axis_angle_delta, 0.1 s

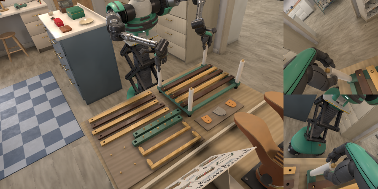R 536 -199 191, -1 0 -100, -86 52 0, 21, tips 15 27 124, 24 64 126, 7 63 126, -10 40 66, -21 39 59. L 538 202 189, -1 1 -100, 20 -98 -1, 18, tips 15 -29 124, 23 -62 124, 6 -62 124, -10 -41 65, -21 -40 59. Base. Camera 1360 -763 839, -68 35 -65, 53 84 -11

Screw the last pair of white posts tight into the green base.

right position: 0.0 0.1 0.0; rotation: -0.03 0.00 -1.00 17.0; gripper: 0.2; thumb: 0.1 1.6 -0.4; index: -0.1 -0.5 -0.2; middle: -0.1 -0.8 -0.3; ring: 0.0 0.0 -0.3; little: 0.0 0.0 -0.3
left position: 0.0 0.1 0.0; rotation: 0.00 0.00 -1.00 16.5; gripper: 0.1; thumb: 0.3 -3.0 -1.2; index: -0.2 1.2 -0.4; middle: -0.1 1.2 -0.6; ring: 0.0 0.0 -0.3; little: 0.1 0.0 -0.3
base: 0.0 0.0 0.0
